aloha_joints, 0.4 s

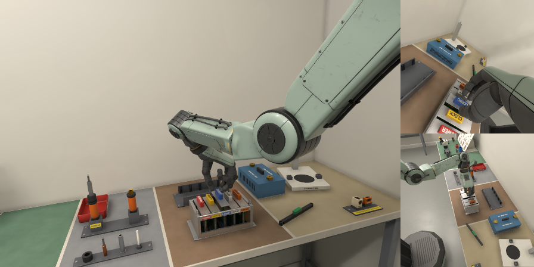R joints -17 30 61 -33 -103 112, 646 50 949, 5 2 -100, -14 -99 -3, 24, tips 19 33 149, 31 77 150, 7 76 150, -13 50 72. Torso joints 832. Base. Camera -46 387 1340, 90 -36 -26, -39 -92 -5
[-0.296, 0.523, 1.064, -0.585, -1.796, 1.950, 0.21, 0.019, 0.033, 0.149, 0.031, 0.077, 0.150, 0.007, 0.076, 0.150, -0.013, 0.050, 0.072, 0.832, 0.000, 0.000, 0.000]

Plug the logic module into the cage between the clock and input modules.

[-0.288, 0.506, 1.090, -0.502, -1.762, 1.954, 0.18, 0.019, 0.036, 0.148, 0.030, 0.076, 0.150, 0.008, 0.076, 0.150, -0.013, 0.049, 0.079, 0.832, 0.000, 0.000, 0.000]
